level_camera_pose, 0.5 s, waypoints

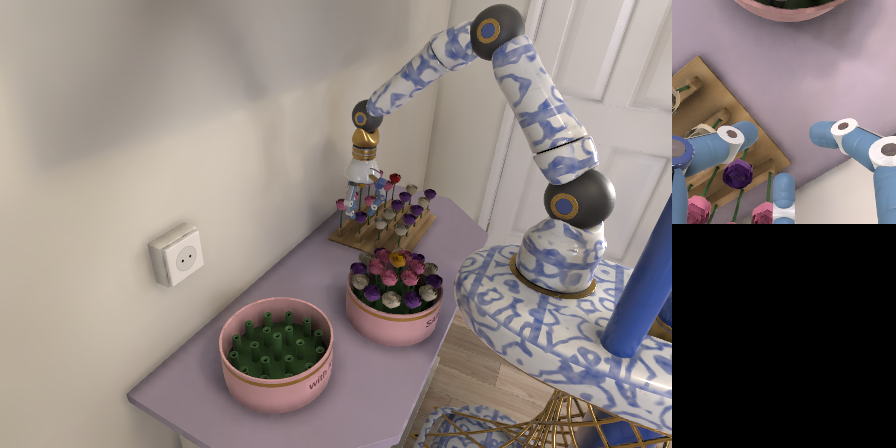R 77 546 984, -2 100 -2, -100 -2 8, 44, tips 0 -30 146, 26 15 146, -26 15 146. Base. Camera 725, 2 52 86, 100 -3 0
R519637496498600498400498508044t500500500i500500500m500500500 B500500500

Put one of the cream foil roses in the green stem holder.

R535639542499600500411499545044i501500500
